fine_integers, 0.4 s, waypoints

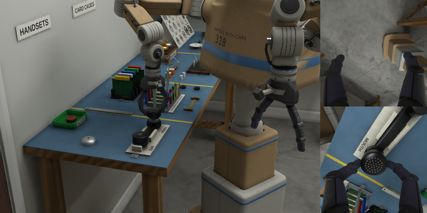R 303 -204 86, 0 0 -100, 95 -31 0, 50, tips 0 -33 145, 0 34 146. L 360 435 266, 0 0 -100, 0 -100 0, 126, tips 0 75 146, 0 -74 147. Base. Camera 1124 1047 754, -52 -76 -40, -82 57 -2
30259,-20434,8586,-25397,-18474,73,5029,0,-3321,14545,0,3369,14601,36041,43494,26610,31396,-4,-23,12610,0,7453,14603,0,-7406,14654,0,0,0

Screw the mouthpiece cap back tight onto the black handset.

30270,-20512,6201,-25014,-19031,-14,3533,0,-782,13768,0,-322,13312,36044,43504,26603,31406,-3,-10,12610,0,7453,14603,0,-7406,14654,3,0,1
